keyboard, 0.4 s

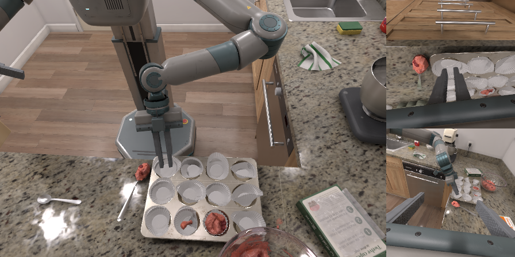R -461 375 409, 90 44 3, 6 -4 -100, 128. L -115 637 356, 4 86 -50, 100 0 8, 15. Camera 693, -4 80 60, 100 5 0

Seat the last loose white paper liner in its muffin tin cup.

L> a4 f29 s3 i2
